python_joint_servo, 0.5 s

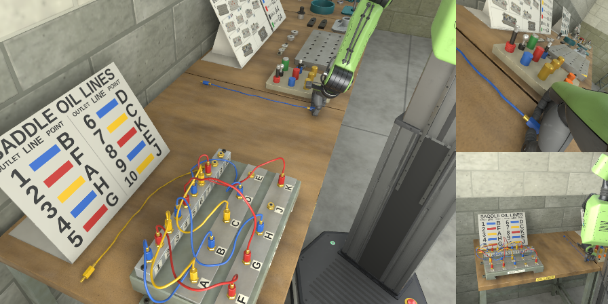R joints -63 33 114 -82 166, -36 -400 -5, 7 -7 -99, -75 -67 0, 6, tips 18 31 106, 18 61 107, 6 43 74, -10 40 66. Torso joints 869. Base. Camera 906 168 706, -52 -55 -65, -75 67 3
arm.servo_j([-1.099, 0.573, 1.989, -1.431, 2.890])
arm.gripper.move(0.006)
arm.move_thumb(0.018, 0.031, 0.106)
arm.move_index(0.018, 0.061, 0.107)
arm.move_middle(0.006, 0.043, 0.074)
arm.move_ring(-0.010, 0.040, 0.066)
torso.move(0.869)
base.move(0.000, 0.000, 0.000)

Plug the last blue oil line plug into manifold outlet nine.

arm.servo_j([-1.106, 0.599, 1.985, -1.409, 2.638])
arm.gripper.move(0.003)
arm.move_thumb(0.018, 0.032, 0.106)
arm.move_index(0.018, 0.059, 0.107)
arm.move_middle(0.006, 0.043, 0.070)
arm.move_ring(-0.010, 0.040, 0.062)
